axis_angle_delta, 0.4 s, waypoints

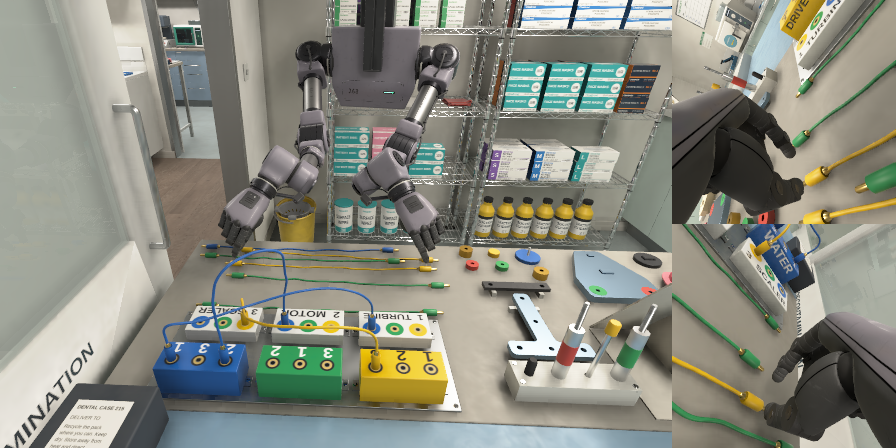R 752 -224 50, 14 -40 -90, 98 -4 17, 11, tips 15 28 124, 22 64 125, 5 44 74, -11 40 66, -27 37 59. L 682 208 50, 0 43 -90, -92 -35 -17, 11, tips 15 -28 124, 22 -64 125, 5 -44 75, -11 -40 66, -27 -38 59. Base. Camera 1455 154 537, -86 -17 -48, -20 98 1

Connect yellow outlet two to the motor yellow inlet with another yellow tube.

right position: -0.1 0.1 -3.7; rotation: -0.99 -0.15 0.01 19.6; gripper: 1.1; thumb: 0.0 0.0 0.0; index: 0.0 0.0 0.0; middle: 0.0 -0.1 -0.1; ring: 0.0 0.0 0.0; little: -0.1 0.0 0.0
left position: 0.0 -0.3 -3.6; rotation: 0.99 0.16 -0.01 19.7; gripper: 1.1; thumb: 0.0 0.1 0.0; index: 0.0 -0.1 0.0; middle: 0.0 0.0 -0.1; ring: 0.0 0.0 0.0; little: 0.0 0.0 0.0
